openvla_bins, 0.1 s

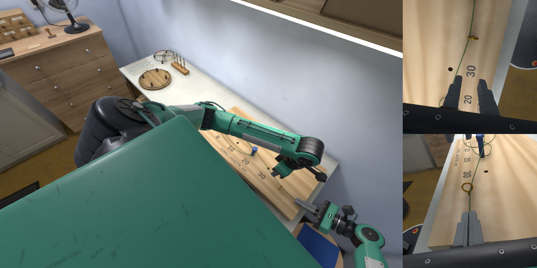R 416 291 671, -64 -28 71, 70 -59 40, 0. L 316 158 659, -5 50 86, -80 50 -33, 26. Base. Camera 779, 0 -57 -82

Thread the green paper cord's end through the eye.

138 140 120 127 131 132 0 120 118 126 127 129 127 61 128 128 128
